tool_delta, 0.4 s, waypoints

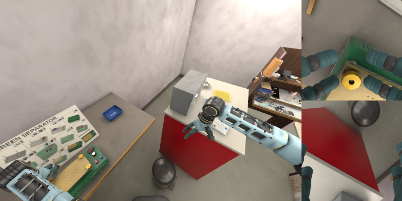R 257 521 283, 0 100 0, -100 0 0, 112, tips 19 -66 131, 19 66 131, -19 66 131, -19 -66 131. L -540 680 95, -10 100 2, 15 0 99, 28, tips 19 22 109, 19 -22 109, -19 -23 109, -19 23 109. Base. Head 0 43. Camera 776, 0 68 73, 100 0 0

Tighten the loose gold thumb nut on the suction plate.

R500500500t500500500i500500500m500500500r500500500 L501500501500500500491t500495500i500505500m500510500r500495500
